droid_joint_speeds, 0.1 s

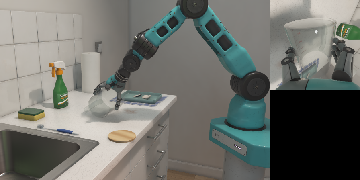R joints 20 34 106 22 7 15, 525 -301 80, 34 -52 -79, 61 -51 60, 99, tips 0 -63 122, 19 51 124, 0 51 123, -19 52 123. Camera 848 791 395, -38 -90 -24, -92 39 0

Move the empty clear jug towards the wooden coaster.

[0.00, 0.02, 0.00, 0.00, -0.02, 0.01, 0.20, 0.000, 0.000, 0.000, 0.000, 0.000, 0.000, 0.000, 0.000, 0.000, 0.000, 0.000, 0.000]
